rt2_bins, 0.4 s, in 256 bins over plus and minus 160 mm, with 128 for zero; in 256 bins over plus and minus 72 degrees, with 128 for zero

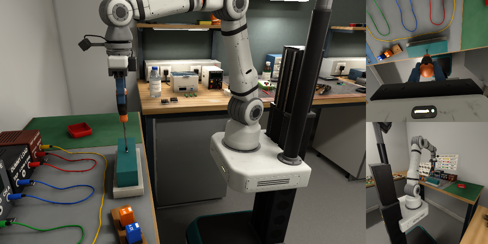R 529 185 264, 1 0 -100, -4 -100 0, 31. Base. Camera 478 882 481, -17 -90 -39, -98 17 2

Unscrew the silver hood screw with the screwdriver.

0 127 129 128 128 128 219 206 128 128 128
